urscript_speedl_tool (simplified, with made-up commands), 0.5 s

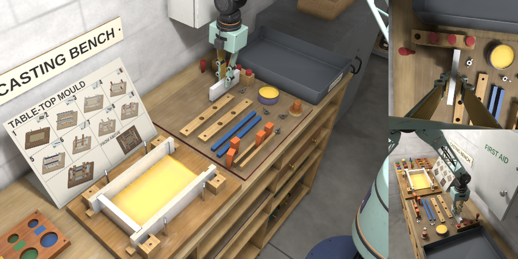R 119 919 1226, 0 100 0, 74 0 -67, 17. Camera 996, 0 70 72, 100 0 0

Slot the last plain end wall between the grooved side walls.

speedl(in_tool([-0.075, 0.031, -0.112, 0.00, 0.00, 0.21]), a=5)
rq_move(240)
